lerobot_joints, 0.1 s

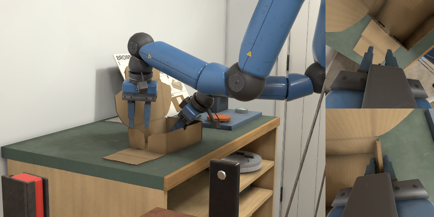R joints -25 0 91 -32 -58 31, 553 -106 34, 68 -18 -71, -4 -98 21, 21. L joints -4 15 95 6 -104 -58, 540 157 99, 11 -11 -99, -90 -44 -5, 33. Torso joints 801. Base. Camera -188 1291 371, 49 -86 -17, -87 -50 1
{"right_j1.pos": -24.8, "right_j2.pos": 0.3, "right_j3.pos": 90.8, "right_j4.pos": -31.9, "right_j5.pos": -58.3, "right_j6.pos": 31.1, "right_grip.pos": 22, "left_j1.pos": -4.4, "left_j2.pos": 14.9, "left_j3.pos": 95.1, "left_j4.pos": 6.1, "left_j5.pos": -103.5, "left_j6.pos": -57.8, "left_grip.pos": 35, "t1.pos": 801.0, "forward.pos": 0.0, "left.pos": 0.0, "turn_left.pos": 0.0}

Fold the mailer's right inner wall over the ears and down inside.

{"right_j1.pos": -25.0, "right_j2.pos": 0.6, "right_j3.pos": 88.5, "right_j4.pos": -33.3, "right_j5.pos": -57.7, "right_j6.pos": 32.3, "right_grip.pos": 17, "left_j1.pos": -1.6, "left_j2.pos": 15.1, "left_j3.pos": 94.9, "left_j4.pos": 2.5, "left_j5.pos": -103.5, "left_j6.pos": -41.2, "left_grip.pos": 0, "t1.pos": 800.3, "forward.pos": -0.3, "left.pos": 0.0, "turn_left.pos": 0.0}
